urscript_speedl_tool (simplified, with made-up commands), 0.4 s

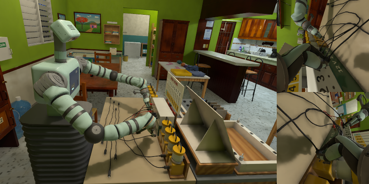R 133 616 822, 41 91 3, -8 0 100, 2, tips 13 30 104, 13 50 105, 5 38 53. L 116 542 1039, 41 91 4, -9 0 100, 2, tips 13 -30 104, 13 -51 105, 5 -38 52. Base. Camera 676, 2 37 93, 100 -6 0

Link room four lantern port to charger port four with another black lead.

right: speedl(in_tool([-0.011, 0.004, 0.044, -0.02, 0.00, -0.02]), a=5)
right: rq_move(255)
right: set_thumb([0.000, 0.000, 0.000])
right: set_index([0.000, 0.000, 0.000])
right: set_middle([0.000, 0.000, 0.000])
left: speedl(in_tool([-0.014, -0.004, 0.039, 0.01, -0.01, 0.01]), a=5)
left: rq_move(254)
left: set_thumb([0.000, 0.000, 0.000])
left: set_index([0.000, 0.000, 0.000])
left: set_middle([0.000, 0.000, 0.000])
set_base([0.000, 0.000, 0.000])
